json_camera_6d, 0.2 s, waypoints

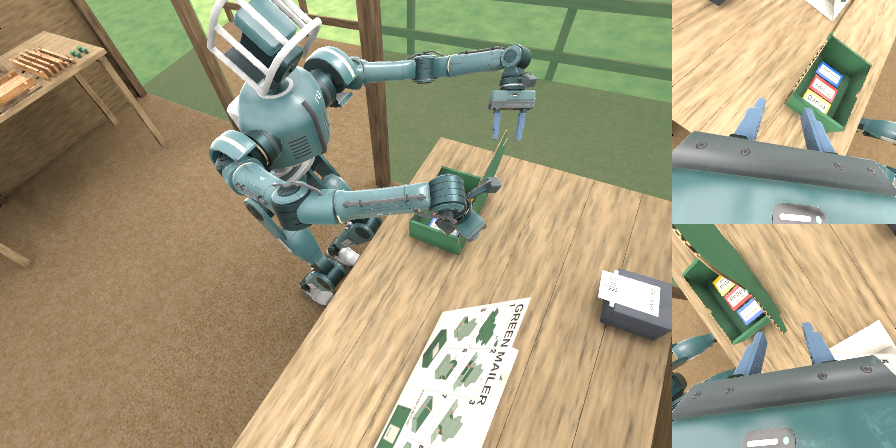R 292 7 826, 45 28 85, 56 65 -51, 50. L 489 -252 1030, -3 98 18, -98 -7 18, 50. Base. Camera 1744, -16 -57 -80
{"right": {"position": [0.292, 0.007, 0.826], "rotation": [0.696, -0.706, -0.132, 0.561, 0.650, -0.513], "gripper": 0.050}, "left": {"position": [0.489, -0.252, 1.030], "rotation": [-0.184, 0.173, -0.968, -0.982, -0.065, 0.175], "gripper": 0.050}, "base": [0.000, 0.000, 0.000]}

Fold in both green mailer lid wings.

{"right": {"position": [0.292, 0.007, 0.826], "rotation": [0.697, -0.706, -0.122, 0.565, 0.647, -0.512], "gripper": 0.050}, "left": {"position": [0.493, -0.243, 1.021], "rotation": [-0.170, 0.161, -0.972, -0.985, -0.053, 0.164], "gripper": 0.050}, "base": [0.000, 0.000, 0.000]}
